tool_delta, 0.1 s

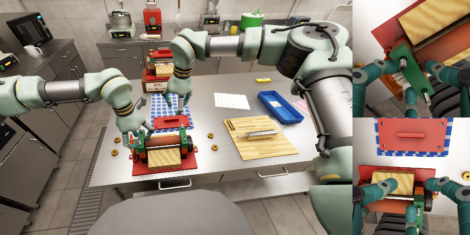R 4 379 443, -10 99 6, 92 11 -37, 45, tips 0 -30 146, 27 15 147, -27 15 147. L -142 442 326, 10 99 1, 99 -10 12, 44, tips 0 30 147, 26 -15 147, -26 -15 146. Base. Head -7 45. Camera 571, 0 71 71, 100 0 0

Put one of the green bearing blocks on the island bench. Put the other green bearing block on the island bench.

R467529496500496476501t500500500i500501500m499501500 L500500500500500500501t500500500i500500500m500500500 B500500500
